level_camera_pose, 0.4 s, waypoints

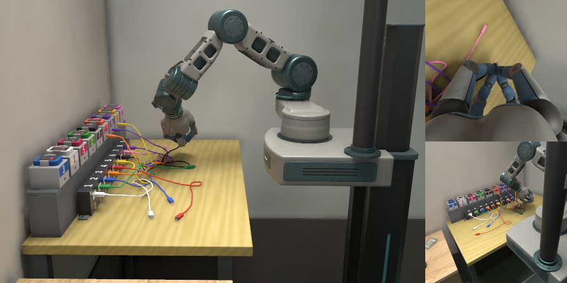R -104 416 1514, 12 73 67, 99 -14 -3, 8, tips 0 -16 158, 8 0 157, 0 11 158, -9 0 157. Base. Camera 479, 0 27 96, 100 0 0
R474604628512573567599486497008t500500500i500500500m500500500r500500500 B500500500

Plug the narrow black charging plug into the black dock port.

R471595627497573568598488518000t500514493i485500491m500482490r516500491
